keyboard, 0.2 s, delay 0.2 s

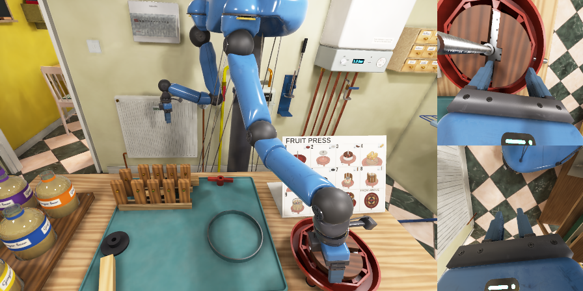R -305 577 1217, 0 100 0, 41 0 -91, 30. L 316 533 294, 29 96 0, -8 2 -100, 71. Base. Camera 617, 2 53 85, 100 -5 0

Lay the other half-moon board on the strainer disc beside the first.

L> r3 w1 i4
